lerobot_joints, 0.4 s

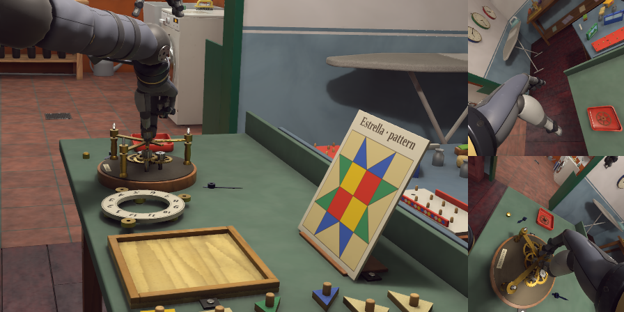R joints 50 79 -65 110 101 -44 -38, 461 -310 896, 3 3 -100, 56 83 4, 7, tips 15 35 124, 24 57 125, 7 58 125, -10 43 56, -22 42 51. L joints 84 6 -61 78 43 -98 57, 631 -25 1109, 0 0 -100, -100 0 0, 96, tips 15 12 123, 21 -106 124, 4 -106 125, -13 -107 122, -28 -104 102. Torso joints 695. Base. Camera -137 -1465 1230, 55 79 -28, 83 -56 5
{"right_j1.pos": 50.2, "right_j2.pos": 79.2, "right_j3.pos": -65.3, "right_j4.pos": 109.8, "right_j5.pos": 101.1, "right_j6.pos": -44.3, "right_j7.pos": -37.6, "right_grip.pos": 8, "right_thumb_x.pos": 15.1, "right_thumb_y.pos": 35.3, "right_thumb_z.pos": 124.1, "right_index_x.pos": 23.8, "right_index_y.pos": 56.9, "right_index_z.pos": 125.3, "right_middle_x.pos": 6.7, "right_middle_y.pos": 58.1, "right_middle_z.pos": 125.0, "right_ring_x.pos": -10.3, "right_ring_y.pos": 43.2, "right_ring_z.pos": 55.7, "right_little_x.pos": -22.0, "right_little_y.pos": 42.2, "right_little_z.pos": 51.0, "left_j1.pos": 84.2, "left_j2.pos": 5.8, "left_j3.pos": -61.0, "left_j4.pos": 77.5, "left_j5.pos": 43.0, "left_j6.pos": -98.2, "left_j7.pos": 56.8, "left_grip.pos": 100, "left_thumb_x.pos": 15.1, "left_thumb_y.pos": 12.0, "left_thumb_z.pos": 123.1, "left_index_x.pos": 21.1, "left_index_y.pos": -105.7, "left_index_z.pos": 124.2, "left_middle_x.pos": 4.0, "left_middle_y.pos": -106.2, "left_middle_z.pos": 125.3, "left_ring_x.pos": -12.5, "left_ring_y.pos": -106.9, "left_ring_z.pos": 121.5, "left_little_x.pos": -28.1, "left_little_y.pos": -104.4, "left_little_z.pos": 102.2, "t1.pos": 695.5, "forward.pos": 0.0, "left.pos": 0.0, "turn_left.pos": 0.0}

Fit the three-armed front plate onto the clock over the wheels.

{"right_j1.pos": 49.6, "right_j2.pos": 78.8, "right_j3.pos": -65.5, "right_j4.pos": 109.4, "right_j5.pos": 100.9, "right_j6.pos": -43.8, "right_j7.pos": -38.0, "right_grip.pos": 6, "right_thumb_x.pos": 15.6, "right_thumb_y.pos": 34.3, "right_thumb_z.pos": 124.1, "right_index_x.pos": 23.9, "right_index_y.pos": 57.4, "right_index_z.pos": 125.4, "right_middle_x.pos": 6.7, "right_middle_y.pos": 58.6, "right_middle_z.pos": 125.0, "right_ring_x.pos": -10.7, "right_ring_y.pos": 42.8, "right_ring_z.pos": 55.3, "right_little_x.pos": -21.3, "right_little_y.pos": 41.4, "right_little_z.pos": 51.5, "left_j1.pos": 84.2, "left_j2.pos": 5.8, "left_j3.pos": -61.0, "left_j4.pos": 77.4, "left_j5.pos": 43.0, "left_j6.pos": -98.2, "left_j7.pos": 56.8, "left_grip.pos": 100, "left_thumb_x.pos": 15.1, "left_thumb_y.pos": 12.0, "left_thumb_z.pos": 123.1, "left_index_x.pos": 21.1, "left_index_y.pos": -105.7, "left_index_z.pos": 124.2, "left_middle_x.pos": 4.0, "left_middle_y.pos": -106.2, "left_middle_z.pos": 125.3, "left_ring_x.pos": -12.5, "left_ring_y.pos": -106.9, "left_ring_z.pos": 121.5, "left_little_x.pos": -28.1, "left_little_y.pos": -104.4, "left_little_z.pos": 102.2, "t1.pos": 695.5, "forward.pos": 0.1, "left.pos": 0.0, "turn_left.pos": 0.0}
